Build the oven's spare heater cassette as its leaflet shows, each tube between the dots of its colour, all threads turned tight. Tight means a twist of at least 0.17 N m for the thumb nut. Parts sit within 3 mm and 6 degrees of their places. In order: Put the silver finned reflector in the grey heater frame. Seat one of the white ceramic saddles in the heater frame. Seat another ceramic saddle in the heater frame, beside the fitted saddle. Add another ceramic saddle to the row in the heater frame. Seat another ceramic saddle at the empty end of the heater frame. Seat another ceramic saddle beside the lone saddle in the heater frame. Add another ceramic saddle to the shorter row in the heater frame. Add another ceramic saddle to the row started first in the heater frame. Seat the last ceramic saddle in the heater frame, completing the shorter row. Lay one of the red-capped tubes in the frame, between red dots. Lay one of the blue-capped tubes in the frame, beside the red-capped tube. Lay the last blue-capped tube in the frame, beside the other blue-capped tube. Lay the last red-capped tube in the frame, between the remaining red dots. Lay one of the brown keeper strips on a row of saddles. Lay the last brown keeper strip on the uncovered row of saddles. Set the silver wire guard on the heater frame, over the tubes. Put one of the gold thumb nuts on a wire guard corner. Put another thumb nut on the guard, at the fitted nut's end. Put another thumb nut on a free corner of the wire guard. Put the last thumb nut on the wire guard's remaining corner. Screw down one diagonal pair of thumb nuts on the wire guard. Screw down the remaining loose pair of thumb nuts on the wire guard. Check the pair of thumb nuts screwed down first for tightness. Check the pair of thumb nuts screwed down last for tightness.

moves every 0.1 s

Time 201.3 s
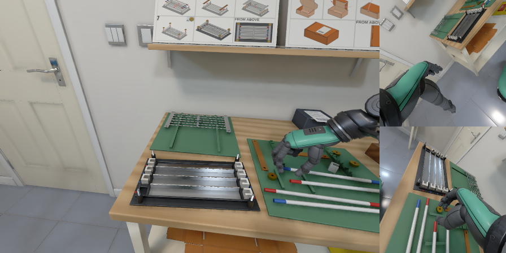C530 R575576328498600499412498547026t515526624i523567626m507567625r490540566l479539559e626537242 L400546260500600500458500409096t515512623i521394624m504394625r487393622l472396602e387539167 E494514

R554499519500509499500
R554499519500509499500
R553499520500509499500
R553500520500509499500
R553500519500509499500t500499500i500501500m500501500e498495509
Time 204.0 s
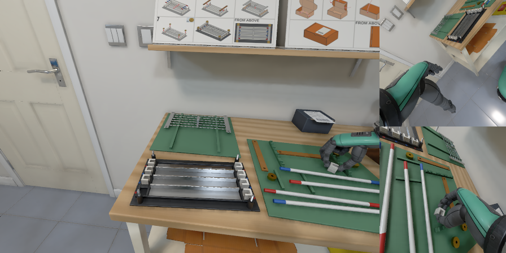C530 R623587343500600501431499573017t515531624i524562626m507563625r490540566l479539559e625539246 L400546260500600500458500409096t515512623i521394624m504394625r487393622l472396602e387539167 E494514

R500497500t501505499i500497499m500498499r500500497l500501498
R500487500t500504499i500498499m500498499l501500497
R497476499m500499500r500500497
R485472497501498500500t500503499i499497499m500499500r500500497l500501498
R471475494501496500500t501504499m500498500l500501498
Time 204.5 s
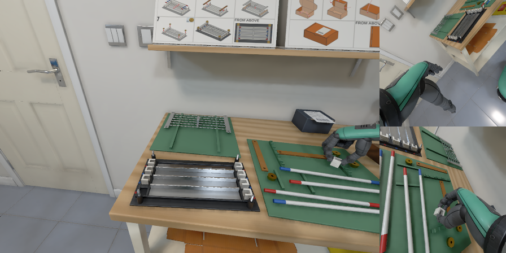C530 R620579343500600502430499572015t515532624i524561625m506562625r490540562l479539556e625538245 L400546260500600500458500409096t515512623i521394624m504394625r487393622l472396602e387539167 E494514

R456484492502494500500t501505499r500501498
R447494490502493501500r500501498l500501498
R443499489502492501500
R443500489501492501500i500496499m500498499r500501498
R443500490501493501500t501506499m500497499l500501499
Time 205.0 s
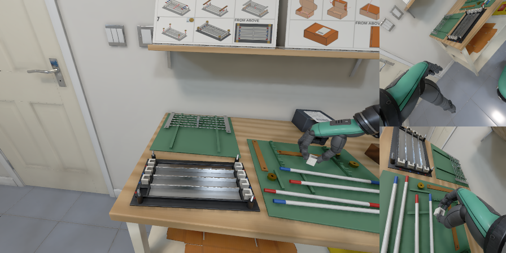C530 R594575339499600505422496563014t515532624i524561625m506561625r490541559l478541554e626538242 L400546260500600500458500409096t515512623i521394624m504394625r487393622l472396602e387539167 E494514

R443500490502493502500r500501498l500501498
R443500489502492502500e499498506
R443500489502492501500m500498499e497496510
R443499490502493501500t500505498l501500500
R443500490502493501500
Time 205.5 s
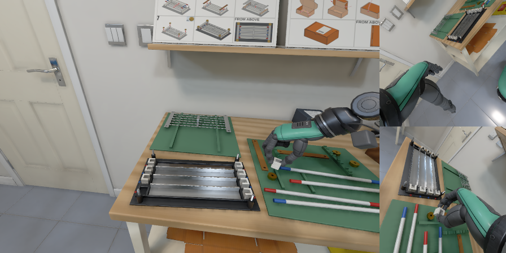C530 R564575334497600508415493552014t515532624i524561625m506561625r490542557l478542552e625536246 L400546260500600500458500409096t515512623i521394624m504394625r487393622l472396602e387538167 E494514

R443500490502492501500l500499501
R443500490502492501500
R443500490502493502500
R443500490502493502500e485496526
R443499490503493501500e483495527
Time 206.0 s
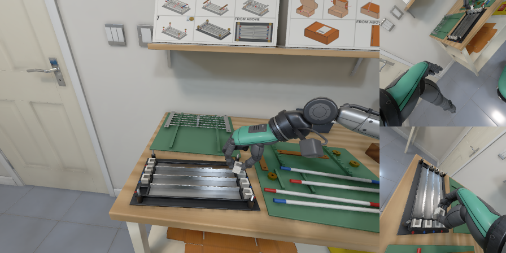C530 R534575329494599511409490540014t515532624i524561625m507561625r490542558l478541553e619535258 L400546260500600500458500409096t515512623i521394624m504394625r487393622l472396602e387538167 E494514

R443499490503493501500t501506499r499500501e479494529
R443499489502492501500e477495529
R444500489502492501500e471495531
R444500490502493501500t501507498m499497499r500500499e469496530
R443500491502493502500t501506499e466496529
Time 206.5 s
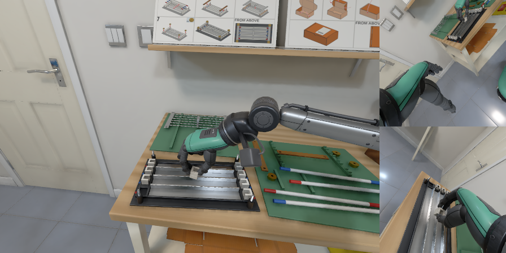C530 R504575325491599513404488527014t515532624i524561625m506561625r490542558l478541553e606533274 L400546260500600500458500409096t515512623i521394624m504394625r487393622l472396602e387539168 E494514

R443500490502493502500t502507498l501501499e463496528
R444501490503492501500t501507498i499496499m500497499r500501499e461497526
R448504491503492501500e462500522
R454508492503492501500r500501499l500500499e464503518
R472515494503492501500t500507498e477508511
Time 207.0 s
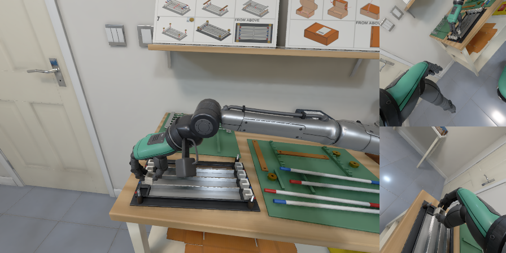C530 R477577321488598516402486512013t515532624i524561625m506561625r490543557l479542552e586532287 L400546260500600500458500409096t515512623i521394624m504394625r487393622l472396602e387539167 E494514

R489520497503492501500e493512504
R499515500
R501507501501498501500t500505499i500497499m500498499
Rr500500501l501500501
R500500500r500499501
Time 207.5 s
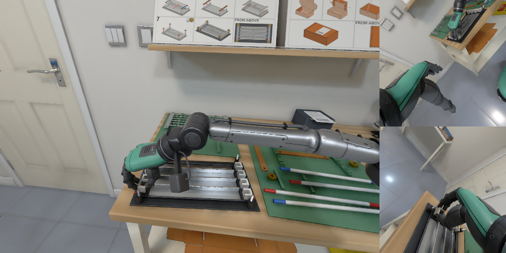C530 R473583320485597518401484504014t515532624i524561625m506561625r490543557l478541551e584536288 L400546260500600500458500409096t515512623i521394624m504394625r487393622l472396602e387539167 E494514

hold
hold
hold
R500501500501499501500
R499503501502499502500
R499504501
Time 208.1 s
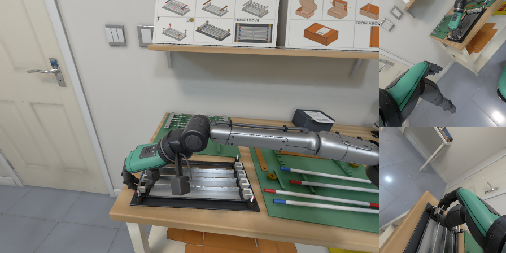C530 R473584321484597519402483503014t515532624i524560625m506561625r490542558l479541552e584536288 L400546260500600500458500409096t515512623i521394624m504394625r487393622l472396602e387539167 E494514

R500504500
R502503498
R503502497
R502501498497499497500
R499502500494499494500
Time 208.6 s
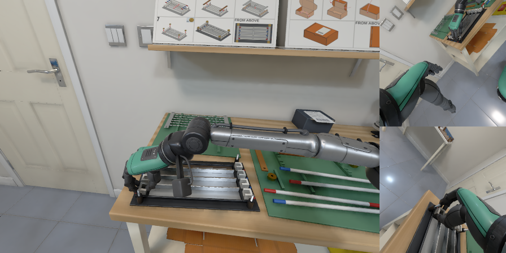C530 R474585320486598517401485503014t515533624i524561625m506561625r490542558l479541552e585537288 L400546260500600500458500409096t515512623i521394624m504394625r487393622l472396602e387539168 E494514

R497503502492500492500
R497503503492500492500t501505499i499496499
R497503503491500492500t501506498
R497503503492500492500t501505499
R498503502
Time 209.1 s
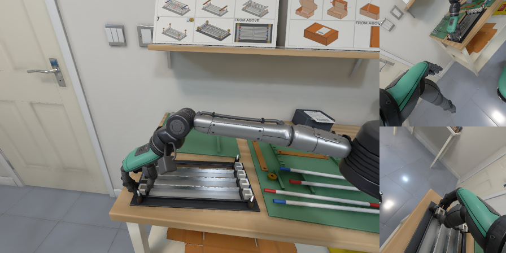C530 R473587321498600503400498504014t515533624i524561625m506561625r490542558l479541552e576537291 L400546260500600500458500409096t515512623i521394624m504394625r487393622l472396602e387539167 E494514

R500501500500500500500i499497499m500498500r500500501l500499501
Rt501503499i500499500m501500500r500500502
Rt500498500i500503500m500503500r500497503l501499504
R500501500t500495500i500505500m500505500r500498506l500499503
Ri500505500r500500504l501498504
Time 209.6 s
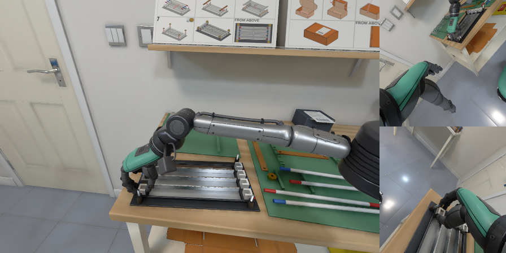C530 R473588321498600503400498504018t515530624i524563625m506563625r490540561l479540555e575537291 L400546260500600500458500409096t515512623i521394624m504394625r487393622l472396602e387539167 E494514

Rt501496500r500500504l500498503
hold
Rr500500502l500500502
Rt500500501
hold
Rt500501500l500501501
R500498500
R500488500
